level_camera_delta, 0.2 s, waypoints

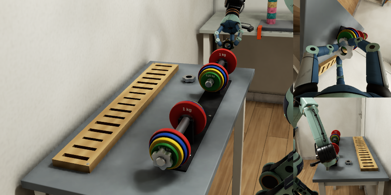R 319 522 1617, -23 56 -80, -31 -82 -48, 40, tips 0 -19 141, 32 7 145, -32 7 145. Base. Camera 635, -3 42 91, 100 6 0

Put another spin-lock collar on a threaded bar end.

R500502499500500500485t500500500i475497491m525497491 B500500500
